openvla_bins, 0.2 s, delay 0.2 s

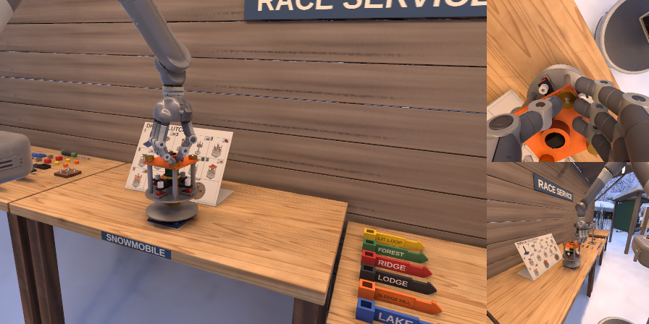R -210 -22 981, -4 96 27, -84 11 -53, 14, tips 0 -20 176, 30 18 178, 0 17 178, -30 18 178. Base. Camera 496, 5 -96 -27

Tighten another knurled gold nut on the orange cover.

128 134 129 126 160 139 24 128 128 128 128 128 128 128 128 128 128 128 128 128 128 128
